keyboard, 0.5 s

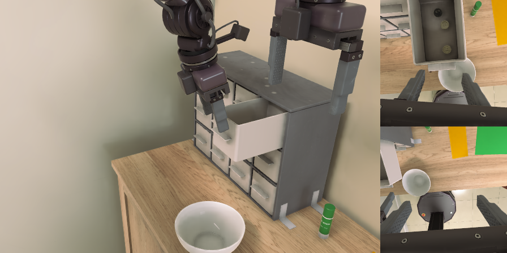R 162 193 473, 0 100 0, 48 0 -88, 110. L 51 316 632, 26 96 14, 32 5 -94, 61. Camera 613, 0 47 88, 100 -1 0

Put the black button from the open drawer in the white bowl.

L> d31 r26 w8 i4 e36 j9 x12
